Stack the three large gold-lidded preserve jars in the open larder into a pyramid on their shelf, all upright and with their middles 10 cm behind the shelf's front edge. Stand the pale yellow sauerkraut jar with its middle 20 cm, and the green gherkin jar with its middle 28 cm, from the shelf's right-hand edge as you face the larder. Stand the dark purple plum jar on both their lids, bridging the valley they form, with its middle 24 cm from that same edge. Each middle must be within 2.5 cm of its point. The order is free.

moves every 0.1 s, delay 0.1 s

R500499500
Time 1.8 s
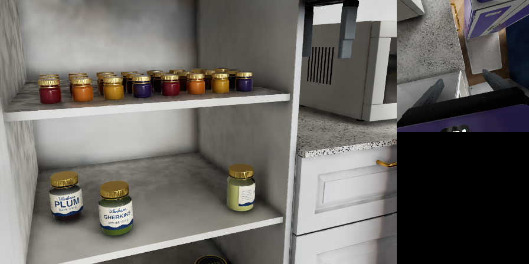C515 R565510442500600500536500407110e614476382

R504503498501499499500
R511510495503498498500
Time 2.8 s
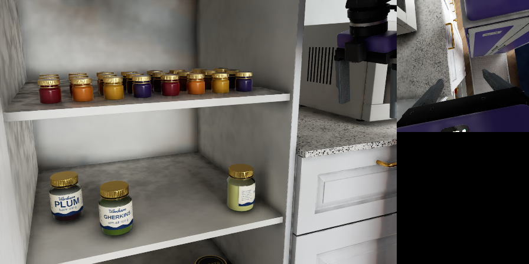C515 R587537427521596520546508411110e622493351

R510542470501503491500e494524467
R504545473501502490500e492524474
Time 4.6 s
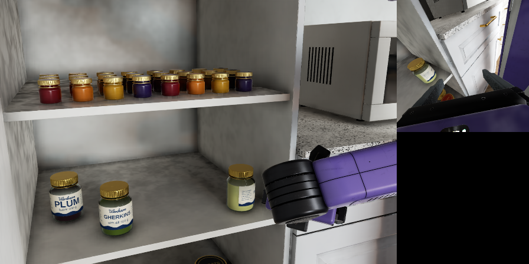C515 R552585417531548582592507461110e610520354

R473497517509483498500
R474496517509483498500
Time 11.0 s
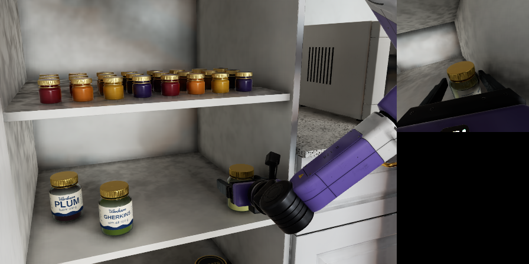C515 R524590465478520595597500523088e596513390

hold
hold
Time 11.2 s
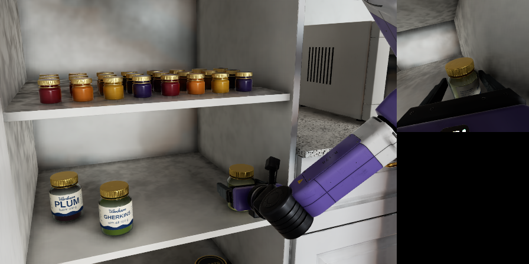C515 R524592465478520595597500522088e595514390

R500499500500500500460
R500499500500500500460
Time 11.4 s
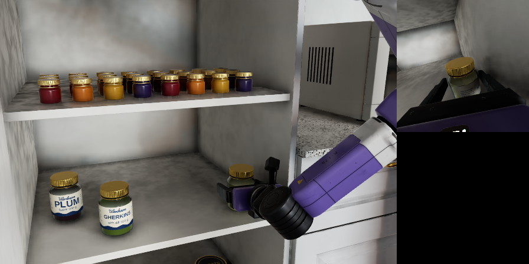C515 R524592465478520595597500522088e595515390

R500499500500500500460
R500499500500500500460
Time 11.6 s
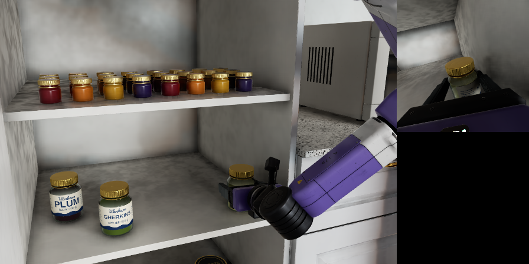C515 R524592465478520595597500522071e595515390

R500499499500500500490
R500499499500500500490
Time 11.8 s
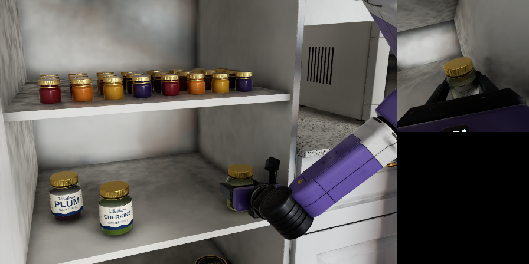C515 R524592465478520595597500522071e595515390

R500498500500500500490
R500492500
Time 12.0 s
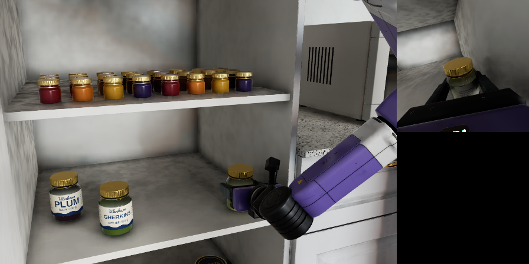C515 R524592465478520595597500522071e595515390

R500486500
R501483500
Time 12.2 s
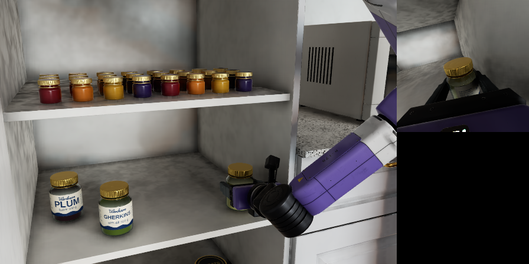C515 R524590465478521595597500523071e596514390

R501484500
R500490500
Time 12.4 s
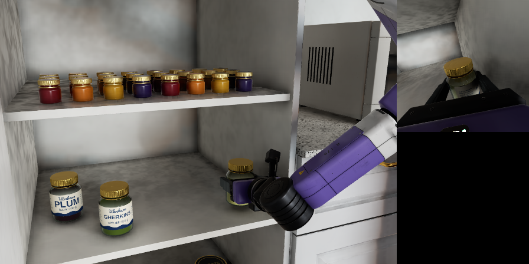C515 R524587465478521595597500522071e597512390

hold
hold
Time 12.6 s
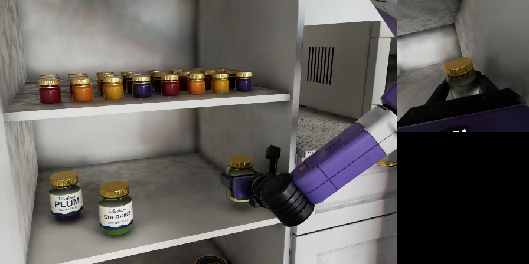C515 R524585465478521595597500522071e598510390

hold
R493496498
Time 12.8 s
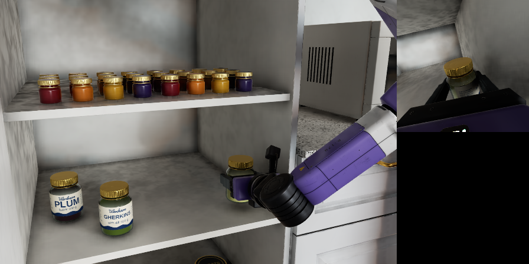C515 R524585465478521595597500522071e598510390

R484494496500499500500
R474492493500497500500
